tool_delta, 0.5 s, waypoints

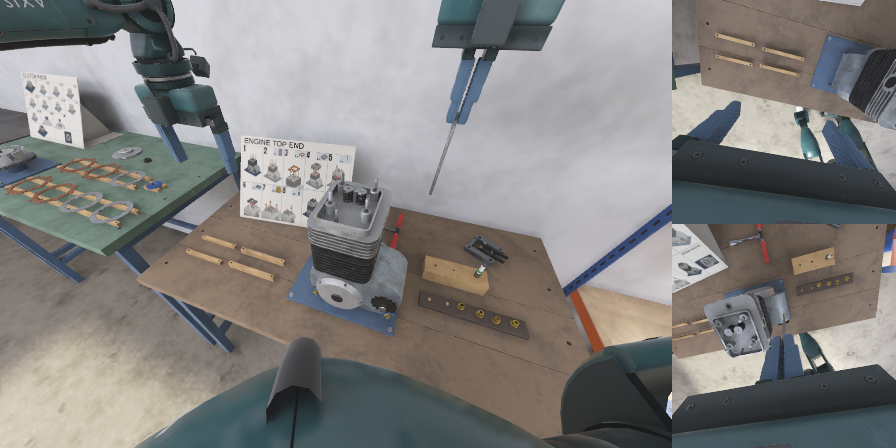R 172 101 338, 0 100 0, 94 0 -35, 4. L -244 197 385, 0 100 0, 94 0 -34, 110. Base. Head -7 43. Camera 582, 0 68 73, 100 0 0

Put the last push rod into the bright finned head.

R427398485500500500496 L500500500500500500500 B500500500 E501500
